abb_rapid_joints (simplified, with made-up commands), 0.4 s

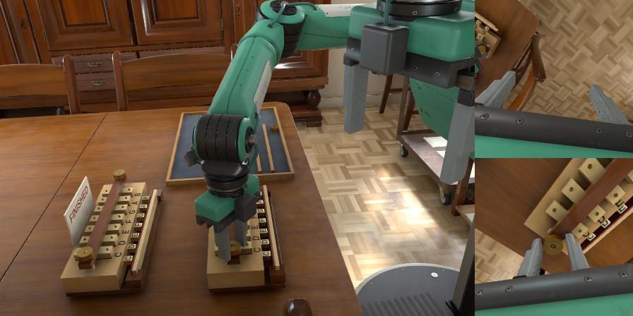R joints 97 -11 -109 58 -72 77 114, 626 167 93, -1 0 -100, -74 -67 1, 35. L joints 125 66 -93 104 112 -114 62, 483 400 388, 0 0 -100, -33 94 0, 110. Torso joints 540. Base. Camera 685 733 576, -12 -87 -48, -98 17 -6
T_ROB_R: MoveAbsJ [97.5,-10.8,-109.4,58.2,-72.1,76.6,113.5], v10, fine, tool0;
T_ROB_R: g_MoveTo 34.6;
T_ROB_L: MoveAbsJ [124.6,66.3,-92.9,104.1,111.8,-113.9,61.6], v10, fine, tool0;
T_ROB_L: g_MoveTo 110.0;
Set_torso [539.9];
Set_base [0.0,0.0,0.0];

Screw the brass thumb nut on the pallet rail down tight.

T_ROB_R: MoveAbsJ [95.6,-10.3,-106.2,58.1,-75.8,78.6,64.6], v40, fine, tool0;
Set_base [0.1,-0.2,0.0];
